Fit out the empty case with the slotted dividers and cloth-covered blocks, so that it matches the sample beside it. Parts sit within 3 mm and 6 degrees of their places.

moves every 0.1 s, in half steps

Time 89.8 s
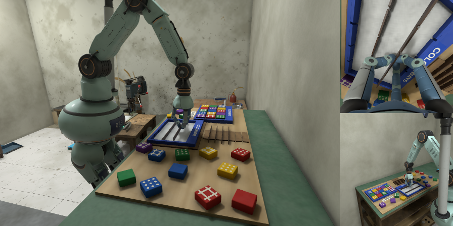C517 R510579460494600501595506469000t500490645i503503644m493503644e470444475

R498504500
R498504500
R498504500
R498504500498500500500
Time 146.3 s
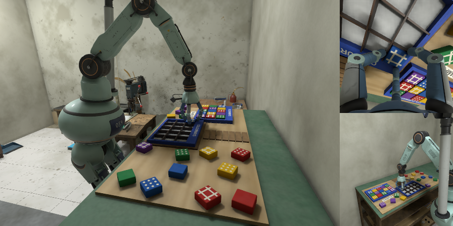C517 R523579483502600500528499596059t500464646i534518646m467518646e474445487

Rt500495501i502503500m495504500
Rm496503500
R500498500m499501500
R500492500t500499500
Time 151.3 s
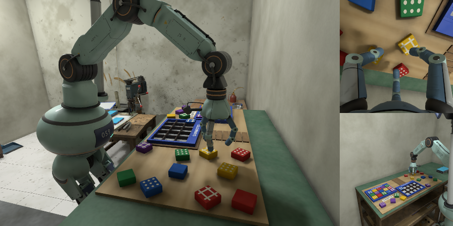C517 R533569394500600501551499586065t500460646i535521646m464520646e469460429

R530508402498512500500
R526516412498512500500
R518526442
R508532472498504498500
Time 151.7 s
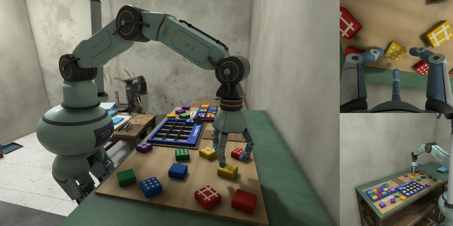C517 R538573376499600500558500582065t500460646i535521646m464520646e472475420

R504522492
R502510500
R500502500500500500500
hold
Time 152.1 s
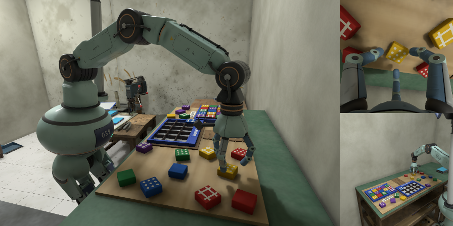C517 R539576375500600500558500581065t500460646i535521646m464520646e473478419

R500500500
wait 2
R498506502
R498512502
R498518502500502500500
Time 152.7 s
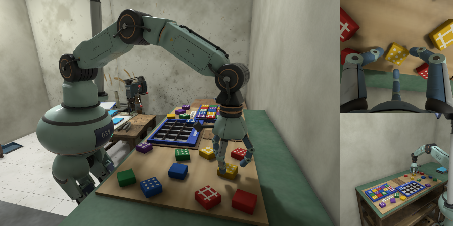C517 R539578376500600500559500581065t500460646i535521646m464520646e473478419

R500520500
R500520500
R500514500
hold
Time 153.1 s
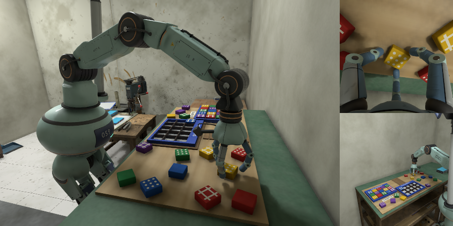C517 R539581376500600500559500581065t500460646i535521646m464520646e474480419

hold
R500500500
hold
Rt500506500i496497500m505497500
Rt500512500i490494500m510494500
Rm510494500
Rt500501500i498499500m502499500
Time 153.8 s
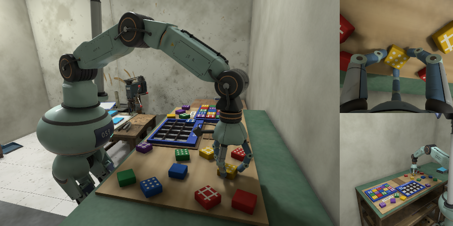C517 R539581376500600500559500581051t500469647i530517647m470517647e474480419

Rt500503498i492496497m508496497
Rt500510496i484492494m516492494
Rt500514495i480490492m520490492
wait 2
Rt500511496
hold
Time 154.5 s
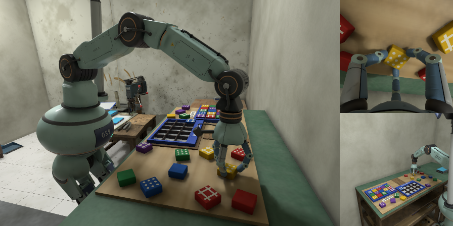C517 R539581376500600500559500581048t500470645i529516646m471515646e474480419

R500492500
R500482500
R500462502500498500500
R498446508
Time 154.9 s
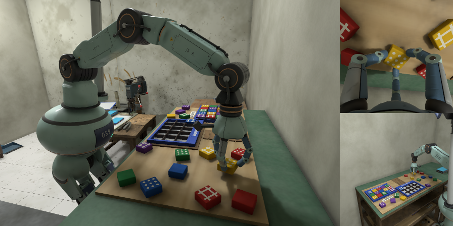C517 R539575376500600500558500581048t500470645i529516646m471515646e473477419

R490448532500496500500
R478460562500494500500
R472478584500492500500
R468492596500492502500
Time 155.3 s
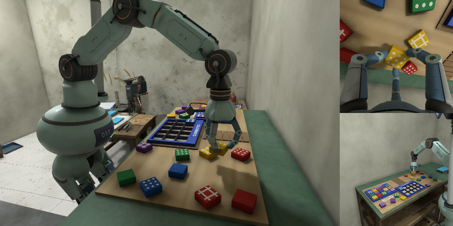C517 R534568390501600499555500584048t500470645i529516646m471515646e469463426

R466500602500492502500
R464500600502492500500
R464500600502492500500
R466498602500492502500
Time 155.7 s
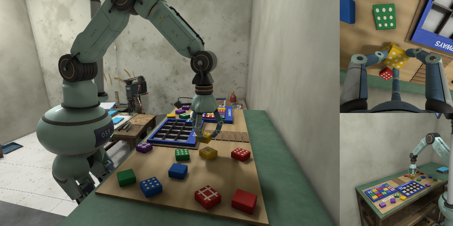C517 R526569412501600499550500587048t500470645i529516646m471515646e466450437

R466498600500492502500i481492493m520492493
R466500600502492500500
R464500600502492500500
R464500600500492500500
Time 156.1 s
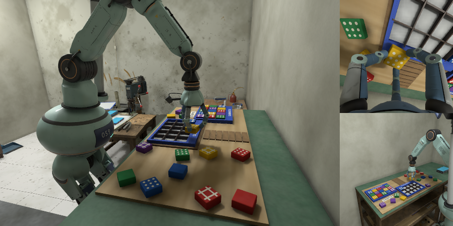C517 R518569434501600499544500590048t500471645i529516646m471516646e462442448

R466500600500490500500
R466500602502490502500
R466500598502492502500
R466498598502492500500
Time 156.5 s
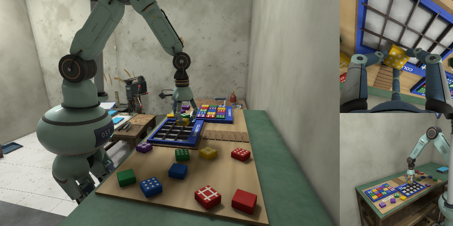C517 R510569456501600499538501593048t500471645i529516646m471516646e458437458

R466500600502492500500
R466500602500492500500
R466500600500492500500
R466502598502492500500
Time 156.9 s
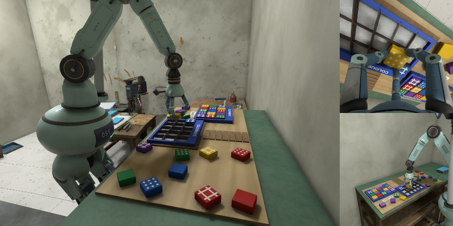C517 R502569478501600499532501595048t500471645i529516646m471516646e455434468

R470512588502492502500
R476522572502492502500
R486530542
R494532516
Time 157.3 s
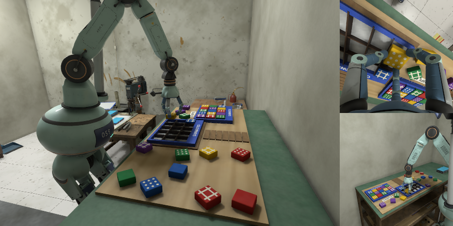C517 R498573490500600499528500596048t500471645i529516646m471516646e456435475

R498524502
R500510500i480492492m520492492
hold
hold
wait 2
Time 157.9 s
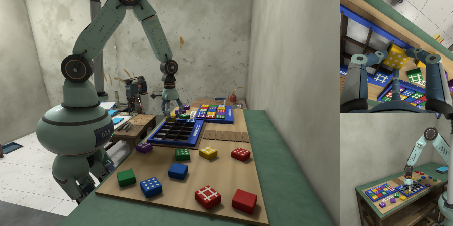C517 R497576491500600500528500596048t500471645i529516646m471516646e458437476

hold
R500502500
hold
R500504500
R500506500500500498500
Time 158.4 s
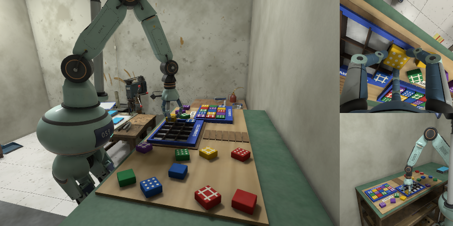C517 R497577491501600500528500596048t500471645i529516646m471516646e459438476

R500510500
R500510500i480493492
R500510500
R500510500
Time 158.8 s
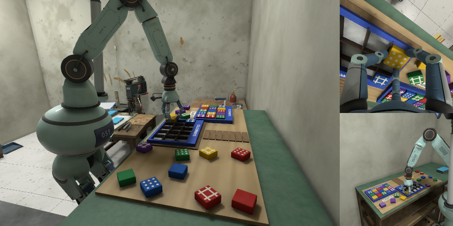C517 R497579491501600500528500596048t500471645i529516645m471516646e460439477

R500508500
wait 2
Rt500508497i484495495m516494495
Rt500503499i495498499m506498499
R500500500t500499500i501500500m499500500
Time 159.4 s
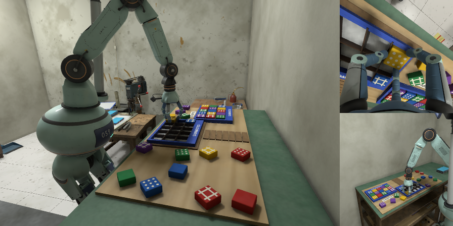C517 R498580491501600500528500596048t500471645i529516645m470516646e461439477

Rt500497500i503501500m497501500
Rt500495500i504502500m496502500
Rt500491501i506504501m495504500
Ri507505501m497503500
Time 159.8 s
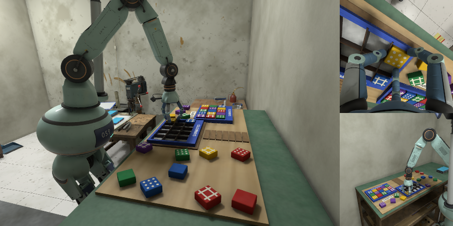C517 R498580491501600500528500596055t500466645i532517645m467517646e461439477

Ri506505501
R500500500i506505501
R500496500
R500488500t500499500
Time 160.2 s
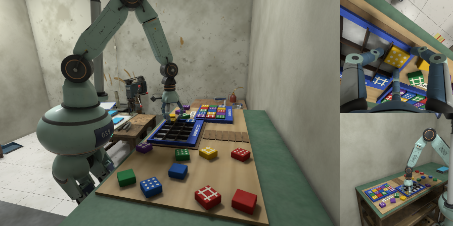C517 R498579491501600500528500596067t500460646i539523647m465520646e460439477

R498472494500504500500i498499500
R494462482500508500500i496497500
R484466450500512500500
R474480420500516500500
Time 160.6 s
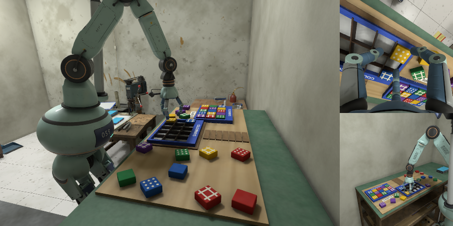C517 R496572486501600500533499594066t500460646i537521647m465520646e455434473

R470490404500520502500
R468496398498522502500
R468500396498522500500
R468500396500522500500
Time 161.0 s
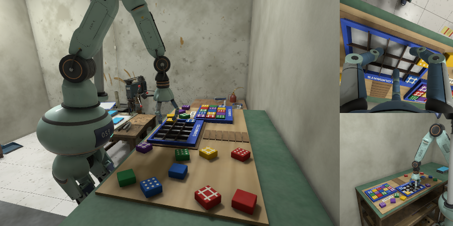C517 R489571463501600500548499588065t500459646i536521647m465520646e450431462

R468500396500522500500
R468500394498522500500
R468500394498522502500
R468500396498522502500
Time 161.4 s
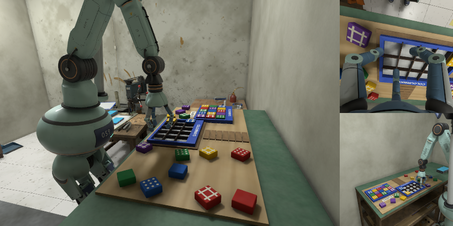C517 R483571440501600501562499579065t500459646i536521647m465520646e447430451

R468500394498522500500
R468500394498522500500
R468500394498522502500
R468500394498520502500
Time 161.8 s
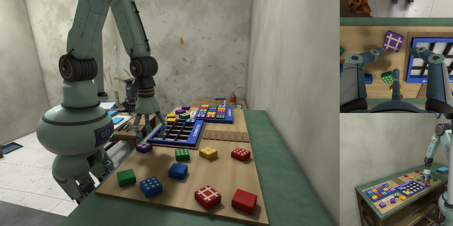C517 R476571417501600500574499567065t500459646i536521647m465520646e444431440

R468500392498522500500
R470502396498522500500
R470502396498522502500
R468500394500522502500
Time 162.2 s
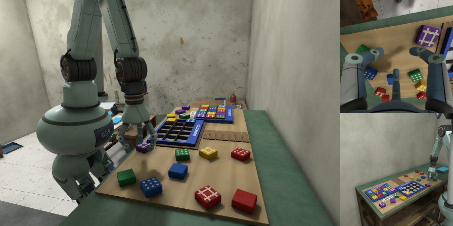C517 R469571394500600500584500554065t500459646i536521647m465520646e441434429

R470502398500520500500
R472508406498518500500
R480518434498514500500
R488524464498510502500
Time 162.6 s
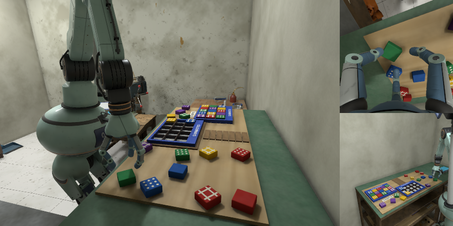C517 R463573374501600501590499543065t500459646i536521647m465520646e439439418

R496518486
R500508496
hold
hold
hold
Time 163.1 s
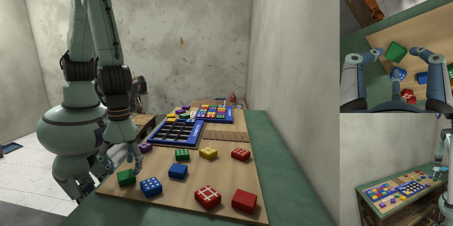C517 R463575373500600500591500541065t500459646i536521647m465520646e440441416

hold
hold
R498508498
R498516496
R498522496
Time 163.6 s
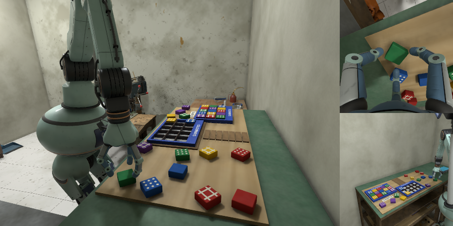C517 R463578372500600500591500541065t500459646i536521647m465520646e440442415

R500524500
R500518500
R500512500
R500508500
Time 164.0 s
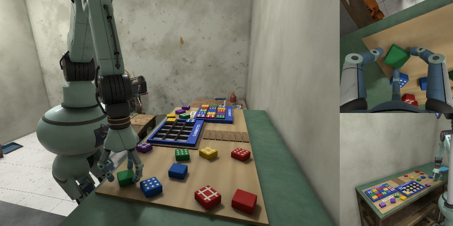C517 R463581372500600500591500541065t500459646i536521647m465520646e441445413

hold
hold
hold
Rt500511501i489494500m510495501
hold
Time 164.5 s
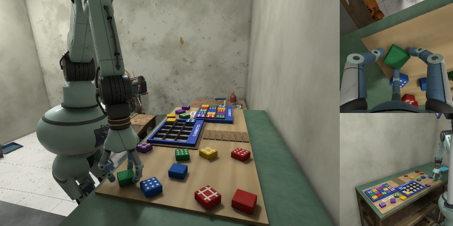C517 R463581372500600500591500541056t500465647i531518647m468518647e441445412

Rt500510500i490494500m510495500
Rt500501498i496498498m504498498
Rt500506497i487493495m512494495
Rt500513494i480489491m520490491
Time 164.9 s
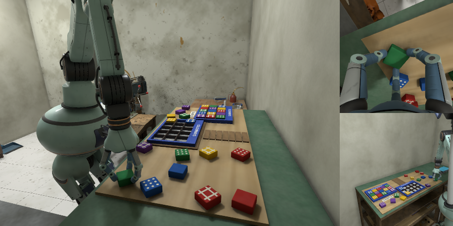C517 R463582372500600500591500541049t500469646i530516647m470516646e441445412

Ri480490491
Ri480491492
hold
hold
R500494500
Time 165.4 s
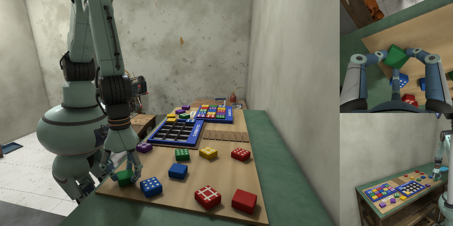C517 R463581372500600500591500541048t500470645i529515646m471515646e441445412

R500488500
R500472502
R500450504500498498500
R508442520500492498500
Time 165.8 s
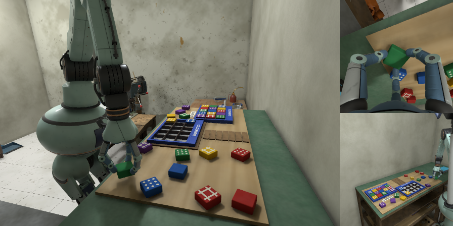C517 R463573373501600499591500542048t500470645i529515646m471515646e439441416

R520452546500488500500
R532470572500484502500
R540486588500480500500
R542496598502478500500
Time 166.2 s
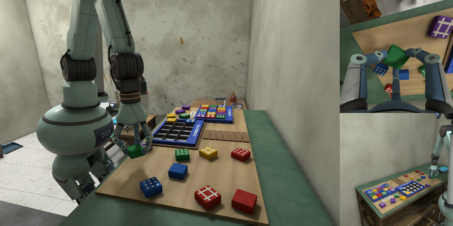C517 R470568389500600499584500554048t500470645i529515646m471515646e439434427

R542500600502480500500i479492492
R542500598500480500500
R542500596500478500500
R542500598502478500500
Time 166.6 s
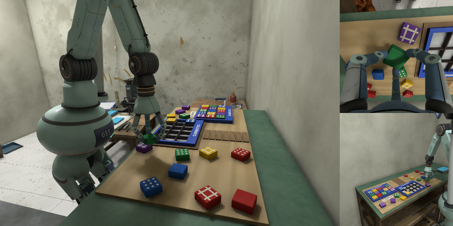C517 R479568411500600499575501566048t500470645i529516646m470515646e443431438

R542500600502480500500
R544500600502480498500i480491492m521492492
R542500598502480498500
R542500598502480500500
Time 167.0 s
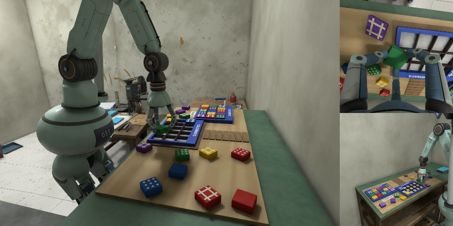C517 R488568433500600499564501577048t500470645i529516646m471516646e446430448

R544500598502478500500
R544500600502478498500
R542500598502480498500
R544500598502480500500
